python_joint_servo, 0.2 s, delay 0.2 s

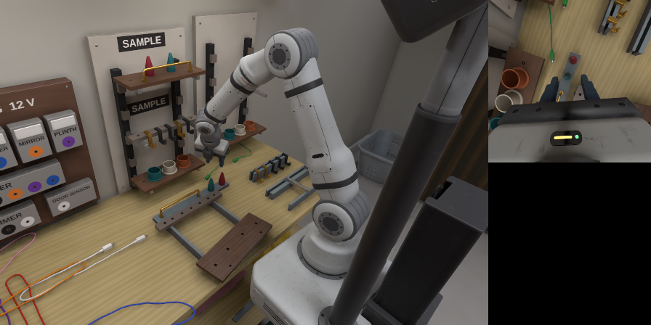R joints -8 27 115 -38 35 101, 576 -2 158, 21 -32 -92, -87 -49 -3, 44. Torso joints 537. Base. Camera -169 586 793, 59 -59 -55, -67 -74 8
arm.servo_j([-0.148, 0.463, 2.003, -0.662, 0.606, 1.755])
arm.gripper.move(0.044)
torso.move(0.537)
base.move(0.000, 0.000, 0.000)

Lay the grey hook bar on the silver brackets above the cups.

arm.servo_j([-0.347, 0.569, 1.969, -0.569, 0.715, 2.144])
base.move(0.000, 0.000, -0.001)
